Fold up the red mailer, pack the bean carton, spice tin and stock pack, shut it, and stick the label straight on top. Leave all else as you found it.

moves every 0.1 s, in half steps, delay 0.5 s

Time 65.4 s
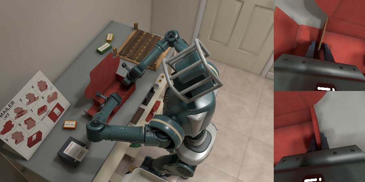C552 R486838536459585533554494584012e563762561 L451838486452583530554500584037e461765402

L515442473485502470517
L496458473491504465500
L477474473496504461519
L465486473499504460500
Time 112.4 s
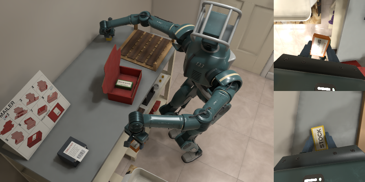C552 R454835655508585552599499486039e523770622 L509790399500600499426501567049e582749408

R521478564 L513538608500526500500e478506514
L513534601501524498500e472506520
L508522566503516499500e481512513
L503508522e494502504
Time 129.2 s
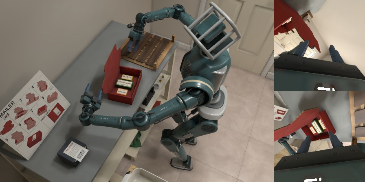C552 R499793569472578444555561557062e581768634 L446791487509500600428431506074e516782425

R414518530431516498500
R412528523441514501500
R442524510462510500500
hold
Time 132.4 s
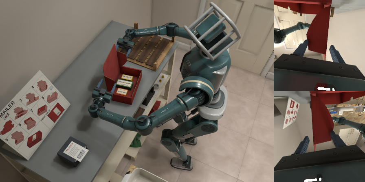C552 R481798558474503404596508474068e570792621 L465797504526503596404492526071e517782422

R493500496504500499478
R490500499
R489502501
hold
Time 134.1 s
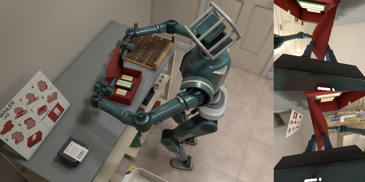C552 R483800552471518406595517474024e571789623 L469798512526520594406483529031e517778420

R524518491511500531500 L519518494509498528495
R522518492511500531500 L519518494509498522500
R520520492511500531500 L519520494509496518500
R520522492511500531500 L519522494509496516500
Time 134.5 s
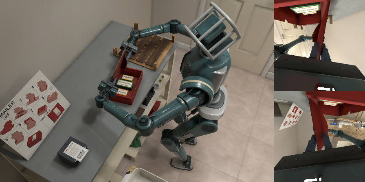C552 R488802550467518407588540476024e577791627 L472800513522519596413460528010e520780416

R520524492511500531500 L519524494508496515500
R517526493511498531500 L516526495509496511500e516510484
R515528494511498529500 L514526496508496509500
R510520495507500517500 L509520499506498502500
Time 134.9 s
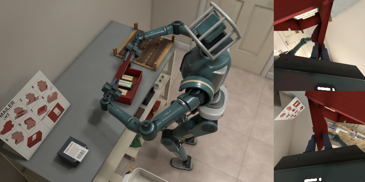C552 R492806549462516409577561479024e583796628 L477803511518517597421444524008e524783411

R503512497504500506500 L502512501503498497500
R501508498 L497508501
hold
R500506500501500498515
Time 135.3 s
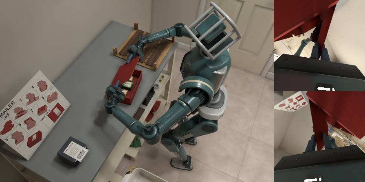C552 R496809548459514410561578484025e587801628 L481807510515514598430432520009e527785408

hold
hold
hold
R498500499499500497506
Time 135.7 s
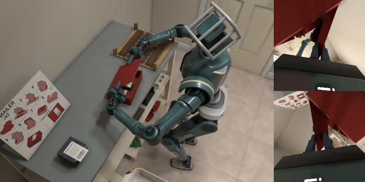C552 R497810548458513410558580485025e588802628 L481807510514513598431430519010e528786407

R504492506494502492500 L500510500
R511484516489504488500
R516484535491504489500
R516488547496504492504
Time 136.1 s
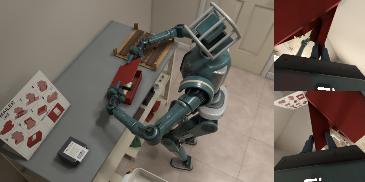C552 R497811548459514410558580486040e588802628 L481807510514513598431431519010e528786408

R511470542508510490500e525450534
R506448527518516485500
R500430513525522483500
R497426503528526480505e497392527
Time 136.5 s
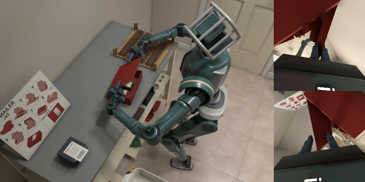C552 R499809551458512410563575481046e592801630 L481807510514513598431430519009e528786408

R497422497528528478500e489392515
R497426491527528477500e476394503
R492444466527528477500
R489466433527528477500
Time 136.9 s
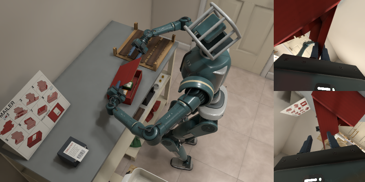C552 R501799558450526417568571482050e595786637 L481807510514513598431430519009e528786407

R485480413526528479500
R485486406525528481504
R485488404525526481500
R488488403525526481500
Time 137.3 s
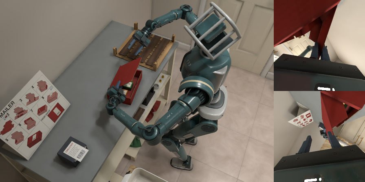C552 R500785555441549436574564481055e590764638 L481807510514513598431430519009e528786407

R488488403525526481500
R490488404525524481500
R494492430518518485500
R498496468
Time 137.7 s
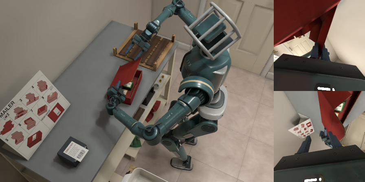C552 R497781536439568459579558478059e569748623 L481807510514513598431430519009e528786407

hold
hold
R498500499
hold
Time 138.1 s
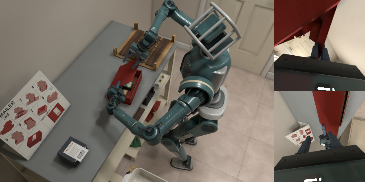C552 R495779517443580482582552474059e555736598 L481807510514513598431430519009e528786408

R503506499e503494499 L500512500
R514524496 L505516497503498497500
R525540494 L507520498504496499500
R530548493 L505518497
R528548492500498500500
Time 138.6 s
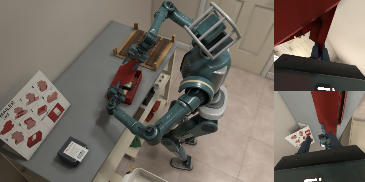C552 R495779517444581482582551474059e554735597 L481807510514513598431430519009e528786407

R521552494
R511556497
R495558503
R481558506 L496504499501500492500
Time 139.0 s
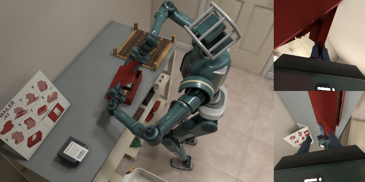C552 R499784516443581482582551474059e554736598 L482808510513512598433427518010e529787407

R467550510
R455540515
R444524517 L501506498
R446514518
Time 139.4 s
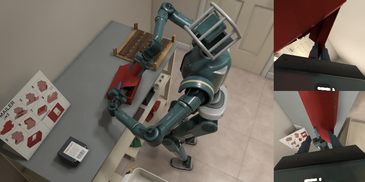C552 R503794515444580481582551474059e553740598 L482809510512512598433428517011e529787406

R462506513501502503500
R481500506
hold
hold
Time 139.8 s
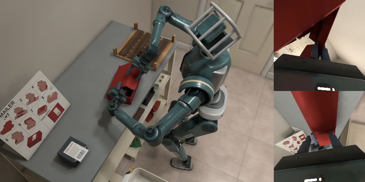C552 R498803517445581481583550475060e551746598 L482809510512512599433428517010e529787407

R495508503501496503500e501498503 L508518494501502496500
R497518503501492503500 L513524494504500501500
R499526504 L515528494505500504500
R501526504 L513530494505500504500
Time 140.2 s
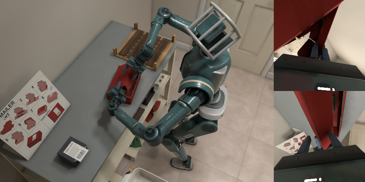C552 R493804518445581481583550474060e550747598 L481808510512511599433428516010e529787407

R501526503 L513530494506500502500
R499526502 L510530495504500501500
R499526502 L508530494504500501500
R497526503 L508530494504500499500
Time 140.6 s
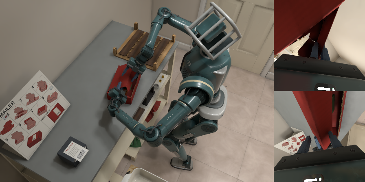C552 R493807518445581479583551477060e550748599 L483810510510510599437423514010e530788406

R495518503 L506526496503500497500
hold
hold
hold
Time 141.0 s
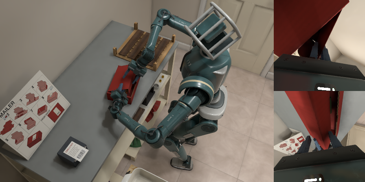C552 R495812518445581479583551477060e550751599 L484813509510507599444418512012e532791406

R510502508503502491505
R526504511503502478510 L501512496501500492510
R536506512505504472500 L501506498499500496509
R537506510504502474500 L497498497500500500505
R526502504503500484500 L496492488
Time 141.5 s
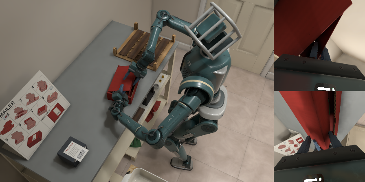C552 R495815518445581479583551477060e549752598 L485815509509506599447416510012e532792406

L494494473
L493496451
L492494436500500500505
R502504501 L493486432
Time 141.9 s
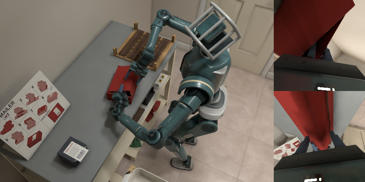C552 R501816520457589482589538477070e550751599 L485816509509506599446416510022e532792405

R504506501499500496500 L494478437500500500508
R509516503496502486500 L494462443
R515528505494502475500 L494450454
R515534505494500475500 L496460473
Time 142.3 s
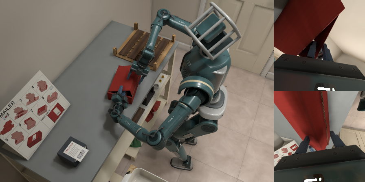C552 R503816520461591483591535477070e550751599 L484815502509506599446416510026e535790401

R509534503496500482500
R504532499497500489500
R503530499e497512497
R500518500e499502497 Le498494499
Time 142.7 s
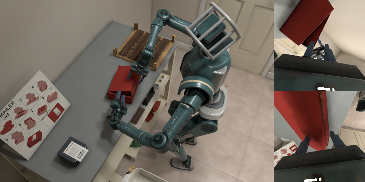C552 R504817520466592482593529476070e550753600 L483808489509506599447416510035e540785396

R500506500 L500500500
hold
hold
R500482500 L456500481494486506500
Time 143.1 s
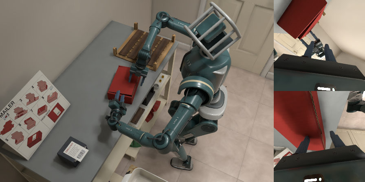C552 R506824521478595479596517476070e549757600 L483805487509506599447416510035e540784395

R500462500 L410500461485472514500
R498442499 L388498444482464517500
R500436500 L394498437480464515503
R500456500 L399496430478464514500
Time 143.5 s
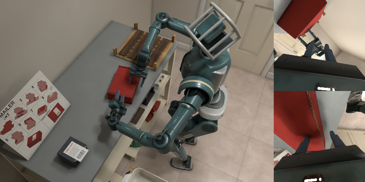C552 R506826521478595479596517476070e549757600 L483805487509506599447416510035e540783395

R500482500 L403496425477464513500
L405498420475462513500
L408498415475462511500
L414498410476462509500e494478500
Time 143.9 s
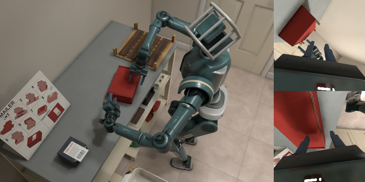C552 R506817521478595479596517476070e550752600 L466805478490516598452413509035e539781395

L418498410475464506500
L423496403473462506500
L428498400473462504503
L437498392474464502500
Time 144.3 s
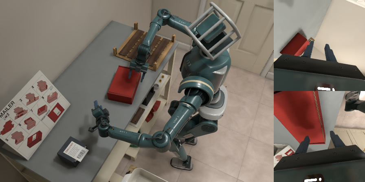C552 R506813521478595479596517476070e550751600 L446804462463529588458410512038e538778395

L448498398477468501500
L470498433485478501500
L489500475
hold
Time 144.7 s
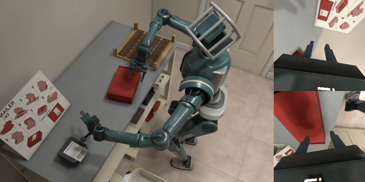C552 R506813521478595479596517476070e550751600 L430803442440542569457411517039e537775396

hold
hold
hold
B496503499
